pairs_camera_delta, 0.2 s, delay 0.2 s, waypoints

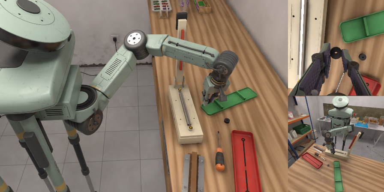R 280 15 1092, -3 53 85, 98 -14 12, 22. Base. Camera 889, -1 -73 -68

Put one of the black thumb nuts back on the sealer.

position x=-70 y=-67 z=+55 rotation rx=-0.3 ry=-13.4 rz=-11.7 grip=-10 | base forward=+0 left=+0 turn_left=+0.0
